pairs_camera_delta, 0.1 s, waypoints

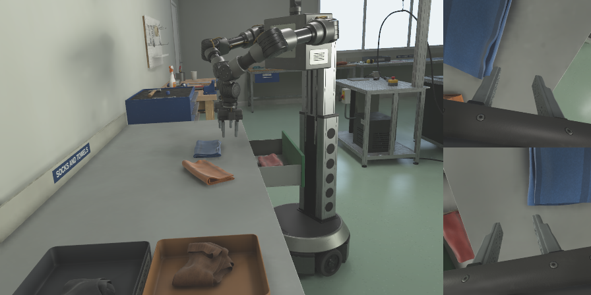R 19 -113 1907, 1 97 24, -99 5 -15, 45. L 38 -61 1722, 0 96 29, 99 -5 15, 48. Base. Camera 1321, -5 -96 -27

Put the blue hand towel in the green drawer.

R: position x=-40 y=+35 z=-26 rotation rx=+0.6 ry=+7.6 rz=+2.1 | L: position x=-58 y=+33 z=-15 rotation rx=+0.0 ry=+7.7 rz=+2.7 grip=-3 | base forward=+1 left=+0 turn_left=+0.0
